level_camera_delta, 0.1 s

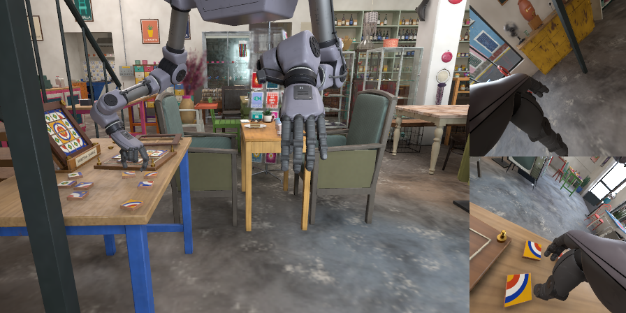R -378 331 1064, -6 100 1, 97 6 -23, 58, tips 15 10 124, 24 83 125, 5 83 125, -11 40 66, -27 38 59. L 106 157 560, 0 100 0, 15 0 99, 96, tips 15 12 123, 26 -105 124, 5 -106 125, -16 -106 122, -40 -102 103. Base. Camera 1162, 0 27 96, 100 1 0

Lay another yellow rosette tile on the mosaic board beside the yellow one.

R517500439500504499499t500500500i501500500m500500500r500500499l500500500 L500500500500500500500i500500500m500500500 B500500500
